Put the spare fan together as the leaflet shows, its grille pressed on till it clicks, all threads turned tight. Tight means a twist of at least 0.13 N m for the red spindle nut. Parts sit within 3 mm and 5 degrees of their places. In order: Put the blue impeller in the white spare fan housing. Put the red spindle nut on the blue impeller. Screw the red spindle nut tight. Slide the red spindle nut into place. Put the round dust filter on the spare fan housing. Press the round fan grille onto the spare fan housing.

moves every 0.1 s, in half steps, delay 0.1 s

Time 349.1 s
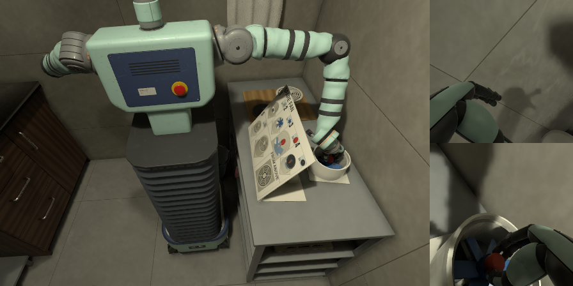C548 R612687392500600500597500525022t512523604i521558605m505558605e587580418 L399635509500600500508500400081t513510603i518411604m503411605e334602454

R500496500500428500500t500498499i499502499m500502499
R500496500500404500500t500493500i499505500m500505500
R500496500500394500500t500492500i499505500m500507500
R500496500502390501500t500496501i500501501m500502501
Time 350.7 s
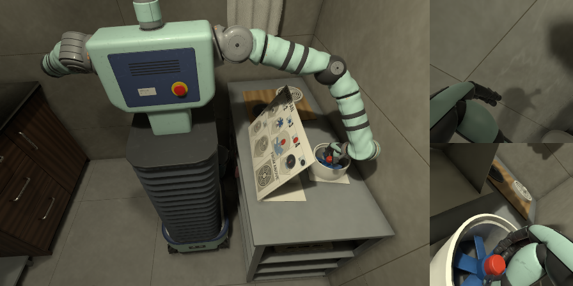C548 R612687392500600500499500600026t512519604i520558605m505558605e584591407 L399635508500600500508500400081t513510603i518411604m503411605e334602454

R498496499500556500500i500499500
R498496499500588500500t502518495i499492498m500491497
R497496498500602500500t504532487i498485495m499484493
R497496498500604500500t504533485i497483494m499483492
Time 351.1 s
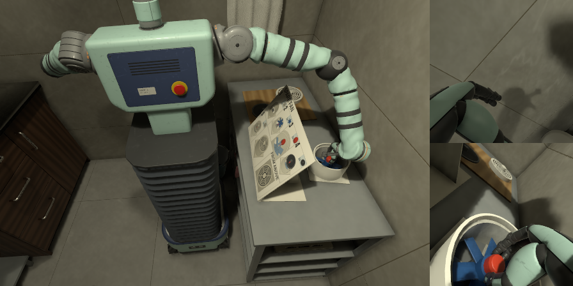C548 R612687392500600500557500583020t513524604i521556605m505556605e586586411 L399635508500600500508500400081t513510603i518411604m503411605e334602453

R497496498500604500500t504529488m499483493
R497496498500600500500t502520493i498489497m500488496e504474537
R496496500500572500500t501507498i500496499m500496499
R496496500498538499500t500499500i501500500m500501500
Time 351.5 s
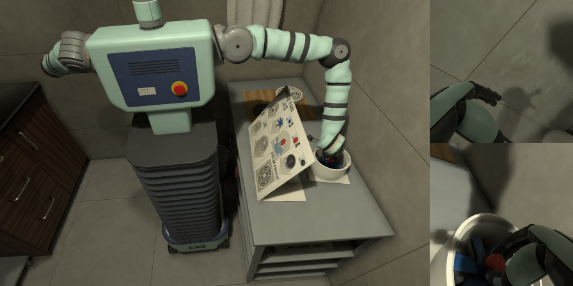C548 R612687392500600501596500526019t512524604i521556605m505556605e587580417 L399635508500600500508500400081t513510603i518411604m503411605e334601453

R498496499498510499500t500499500i500501500m500501500
R498496499500488500500t500498500i500502500m500502500
R500496500500450500500t500498500i500502500m500502500
R502496501500416500500t500495500i499505500m500505499
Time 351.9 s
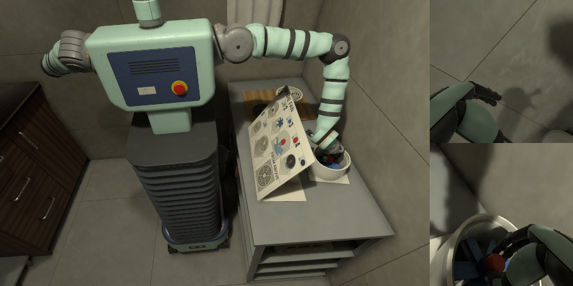C548 R612687392500600500593500537025t512521604i521558605m504559606e587581417 L399635508500600500508500400081t513510603i518411604m503411605e334602453

R500496500500404500500t500494500m501505499
R500496500500400500500t500494500
R500498500502400501500t501497500
R498498499502408501500
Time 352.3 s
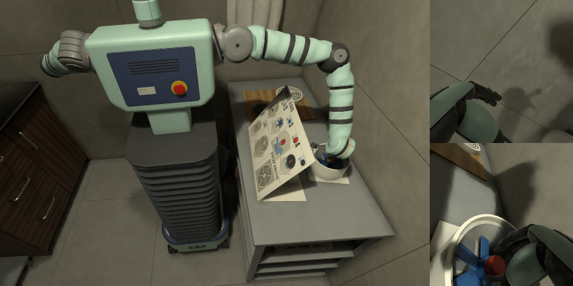C548 R612687393500600499551500586035t512516604i520563605m505563605e585587410 L399635508500600500508500400081t513510603i518411604m503411605e334602453

R498496496500442500500
hold
hold
R499496502500500500500
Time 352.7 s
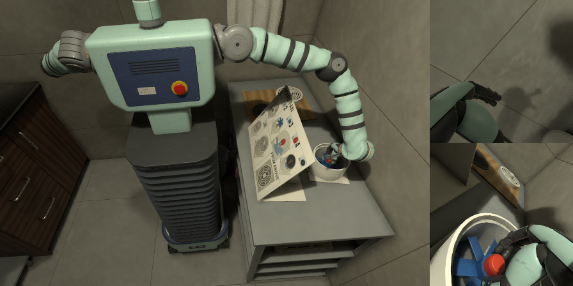C548 R612687392500600500518500598035t513515604i520563605m505563605e584589408 L399635508500600500508500400081t513510603i518411604m503411605e334601453

hold
R498496499t500503500i500497500m500498500
R499494497500502500500t500508500i500492500m500492500
R499492497t500512500i500489500m500489500
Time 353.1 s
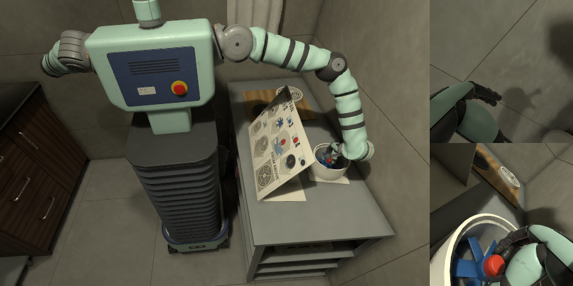C548 R612687392500600500518500598033t513516604i520562605m505563605e584589408 L399635508500600500508500400081t513510603i518411604m503411605e334602453

R498494499500502500500t500504500i500499500m500497500
R498496499500504500500t501511497i499494498m500497498
Rt503527489i497487495m499490495
R499496502500502500500t503530487i497484494m499487494
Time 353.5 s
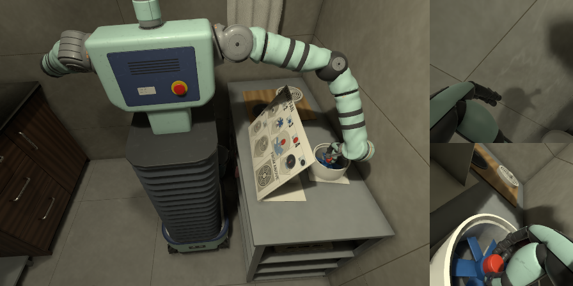C548 R612687392500600499520501598021t513523604i520557605m505557604e585589408 L399635508500600500508500400081t513510603i518411604m503411605e334602453

R499496502t503526489i498485495m499489496
R497498501501502498500t504527489i498484495m500488496
R498500499501504498500
R498500499500506500500
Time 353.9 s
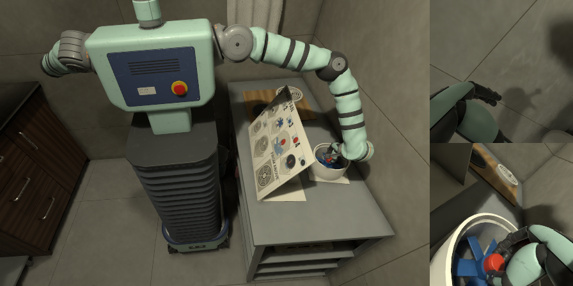C548 R612687392500600500522500597019t512524604i520556605m505555604e584589408 L399635508500600500508500400081t513510603i518411604m503411605e334601453

R498502499500514500500t505531486i497482494m500486494
R498502499500528500500t505534483i497480493m499484493
R498502499499546502500t506537479i497478491m499483491e504490516
R498502499499560502500m499483492
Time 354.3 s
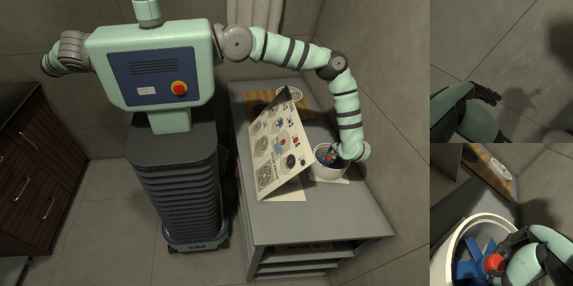C548 R612687392500600500538500593018t512525604i519556605m504555604e585587410 L399635508500600500508500400081t513510603i518411604m503411605e334602453

R498502499500568500500t506537480
R498502499500568500500
R498502499499568502500
R498502499499566502500t504529487i499483494m501488495
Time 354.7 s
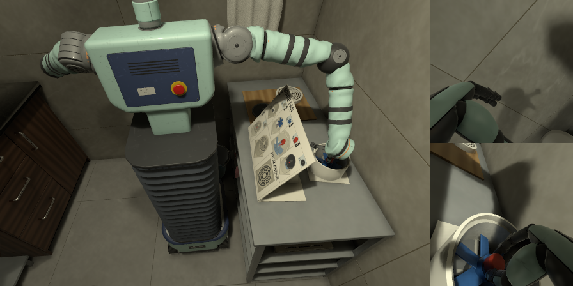C548 R612687392500600500578500563018t512525604i518556605m503554604e586583414 L399635508500600500508500400081t513510603i518411604m503411605e334602453

R498502499500552500500t501511497i500494498m501496498
R498502499500534500500t501499500i500501500m499500500
R498502499499516502500i499502500m499500500
Rt503499500i499502500m499501500
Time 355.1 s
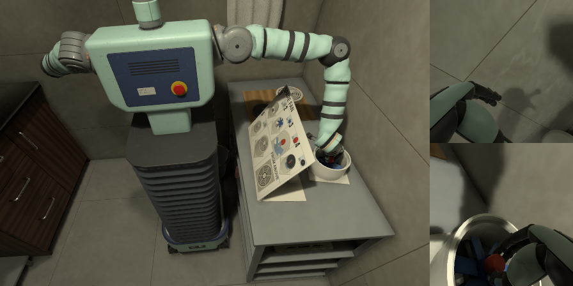C548 R612687392500600500594500534021t509523604i519557605m503556604e587581416 L399635508500600500508500400081t513510603i518411604m503411605e334602453

R499500497500494500500t503499500i499503500m500501500
R499496497500488500500t502494500i500506500m500505500
R498494499500486500500t502492500i501507500m501508500
R498492499500488500500t501493500i501504500m502506500
